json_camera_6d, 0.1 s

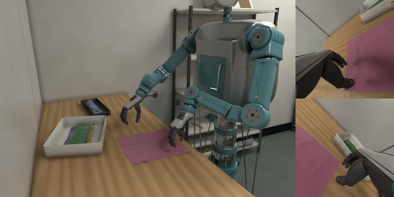R -83 117 1185, 2 96 29, -93 12 -34, 40, tips 15 19 124, 21 74 125, 4 74 125. L 134 193 1035, 2 96 29, 65 -23 73, 51, tips 15 -15 125, 21 -79 126, 4 -83 125. Base. Camera 532, -2 -96 -29
{"right": {"position": [-0.083, 0.117, 1.185], "rotation": [0.363, 0.261, -0.895, -0.932, 0.118, -0.343], "gripper": 0.040, "thumb": [0.015, 0.019, 0.124], "index": [0.021, 0.074, 0.125], "middle": [0.004, 0.074, 0.125]}, "left": {"position": [0.134, 0.193, 1.035], "rotation": [-0.760, -0.172, 0.626, 0.649, -0.229, 0.725], "gripper": 0.051, "thumb": [0.015, -0.015, 0.125], "index": [0.021, -0.079, 0.126], "middle": [0.004, -0.083, 0.125]}, "base": [0.000, 0.000, 0.000]}

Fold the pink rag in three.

{"right": {"position": [-0.083, 0.117, 1.185], "rotation": [0.363, 0.261, -0.895, -0.932, 0.119, -0.343], "gripper": 0.040, "thumb": [0.016, 0.020, 0.124], "index": [0.021, 0.074, 0.125], "middle": [0.004, 0.074, 0.125]}, "left": {"position": [0.113, 0.182, 1.013], "rotation": [-0.685, -0.195, 0.702, 0.728, -0.208, 0.653], "gripper": 0.049, "thumb": [0.015, -0.016, 0.124], "index": [0.021, -0.078, 0.126], "middle": [0.004, -0.080, 0.125]}, "base": [0.000, 0.000, 0.000]}
